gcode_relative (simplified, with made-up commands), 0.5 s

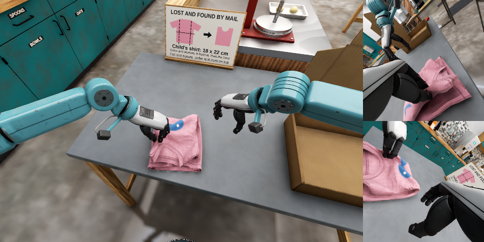R 492 -145 102, 0 0 -100, 78 63 0, 60, tips 15 10 125, 21 84 126, 4 85 125. L 449 74 73, 0 -5 -100, -9 99 -5, 0, tips 14 -36 126, 19 -51 126, 5 -50 126. Base. Head 0 52. Camera 143 0 556, 62 0 -79, 0 -100 0

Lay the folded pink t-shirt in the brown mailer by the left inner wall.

T2 G91 G1 X-2.6 Y-5.2 Z-14.9 A0.0 B0.0 C-2.8 S0.0
